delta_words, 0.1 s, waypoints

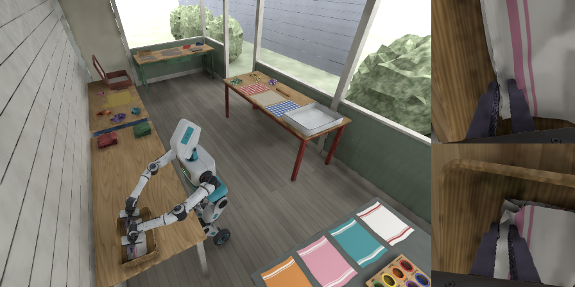R -740 1472 817, -31 92 -22, 86 37 35, 16. L -669 1473 639, -36 93 -11, 86 37 35, 16. Base. Camera 1506, -3 64 77, 100 5 0

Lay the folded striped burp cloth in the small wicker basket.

R left 16 near 7 tipnear 1 tipleft 4 L left 17 up 1 near 6 tipnear 1 tipleft 4 B500500500
